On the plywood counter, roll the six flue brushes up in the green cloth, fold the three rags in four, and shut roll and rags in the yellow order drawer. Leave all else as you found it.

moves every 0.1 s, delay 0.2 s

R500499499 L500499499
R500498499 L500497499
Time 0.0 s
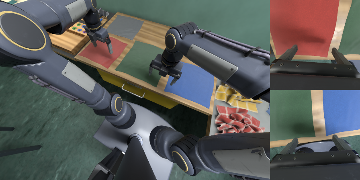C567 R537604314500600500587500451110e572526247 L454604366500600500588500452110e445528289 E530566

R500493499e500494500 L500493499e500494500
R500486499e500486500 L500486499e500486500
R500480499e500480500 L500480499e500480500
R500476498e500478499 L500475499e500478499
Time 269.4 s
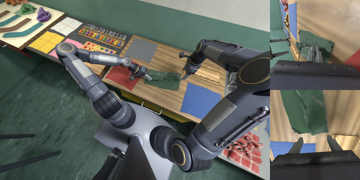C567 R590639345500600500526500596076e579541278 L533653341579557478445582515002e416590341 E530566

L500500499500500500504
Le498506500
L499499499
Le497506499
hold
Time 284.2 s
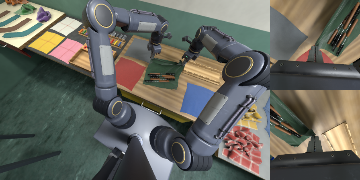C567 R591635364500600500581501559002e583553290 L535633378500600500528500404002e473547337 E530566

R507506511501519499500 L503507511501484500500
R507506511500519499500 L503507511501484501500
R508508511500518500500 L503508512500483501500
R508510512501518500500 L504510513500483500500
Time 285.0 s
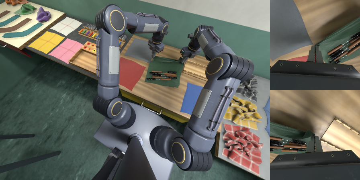C567 R595642375500600500599501511002e581566300 L539641388500600500569500428002e481554343 E530566

R509514511501517499500 L501515513501481501500
R509514510501517499500 L501515512501481501500
R509515509500516499500 L501515512500482501500
R507515508500515499500 L501516511500484501500
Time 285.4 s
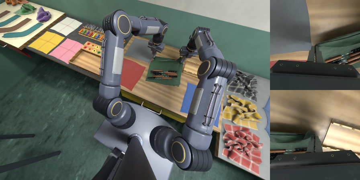C567 R597648381499600500599501487002e581575305 L541648394500600500586499448002e486559346 E530566

R507517507500512499500 L500519511501488501500
R507518506500508499500 L500520510501492501500
R507516504500505499500 L499516508501494501500
R503511503501503499500 L501511504
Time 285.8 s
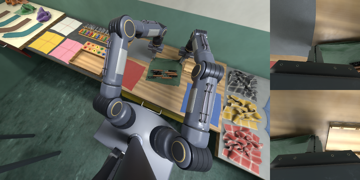C567 R599655385500600499596500470002e581586309 L542655398500600500593500464002e490564349 E530566

L501505501500499501500
R500501499500501500500 L500502500
L500501499500500500500
hold
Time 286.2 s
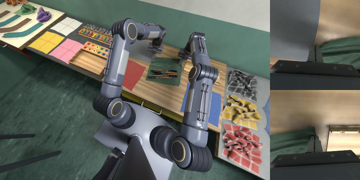C567 R600658386500600500595499468002e581590310 L542658400499600500594501467002e491567350 E530566

hold
hold
hold
hold
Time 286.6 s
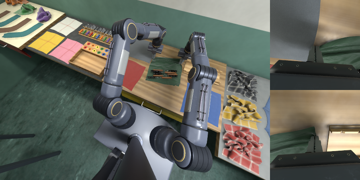C567 R600658386500600500595500467002e581591310 L542658400500600500594500467002e491566350 E530566

R501499497
hold
R500499498
hold
hold
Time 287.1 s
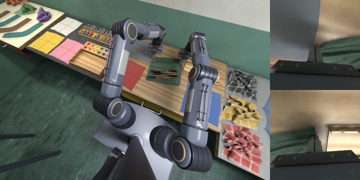C567 R600658386500600500595500467002e581590310 L542658400500600500594500467002e491566350 E530566

hold
hold
hold
hold
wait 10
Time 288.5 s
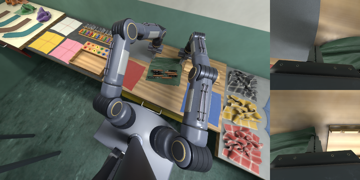C567 R600658386500600500595500467002e581590310 L542658400500600500594500467002e491566350 E530566

hold
hold
hold
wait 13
R500500498500500500514 L500501499500500500514
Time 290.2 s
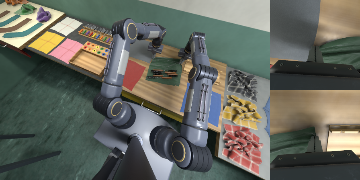C567 R600658386500600500595500467002e581590310 L542658400500600500594500467002e491566350 E530566

hold
hold
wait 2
L500499499
hold
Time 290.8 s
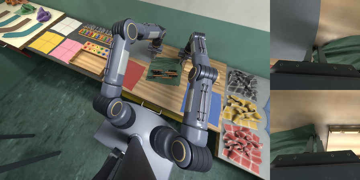C567 R600658385500600499595500467016e581590310 L542659400499600499595500467016e491567350 E530566

hold
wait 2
R499493498501498500500 L499494498500502500500
R499487497501496500500 L499488498500504500500
R498478496500494500500 L498480496500507500500
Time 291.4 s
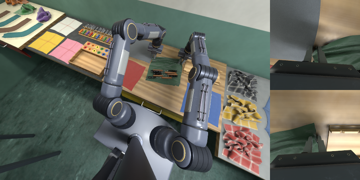C567 R600658385500600500595500468016e581589310 L542658400500600499594500466016e491566350 E530566

R497475493500491500500 L496477494500511500500
R497477491500488500500 L494480492500515500500
R497484488500485500500 L493486490500517500500
R498491489500484500500 L494491489500518500500
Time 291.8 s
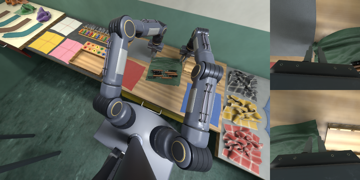C567 R599649384500600500598500480016e581581307 L540650398500600500588500453016e488562348 E530566

R498494490500484500500 L494494489500519500500
R497496489500484500500 L493496488500520500500
R497496488500483500500 L493497486500520500500
R497496487500483500500 L493497486500519500500
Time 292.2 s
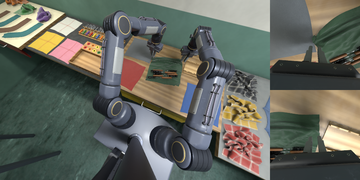C567 R599646380500600500600500504016e581573304 L538647394500600500572500430016e483558346 E530566

R497497487500483500500 L492497486500520500500
R497497487500484500500 L492497486500520500500
R497497487500484500500 L492497486500519500500
R498497487500484500500 L493497486500519500500
